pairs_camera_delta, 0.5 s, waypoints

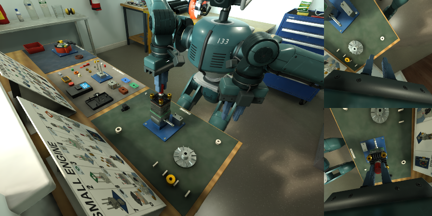R -3 -75 564, -2 75 66, -69 47 -55, 17. L 212 25 490, -2 74 67, 99 9 -7, 25. Base. Camera 528, 2 -75 -67

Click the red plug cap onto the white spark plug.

R: position x=+0 y=+6 z=+5 rotation rx=+0.6 ry=-0.2 rz=-0.9 grip=-9 | L: position x=-1 y=+1 z=+0 rotation rx=+0.1 ry=+0.1 rz=-0.1 | base forward=+0 left=+0 turn_left=+0.0
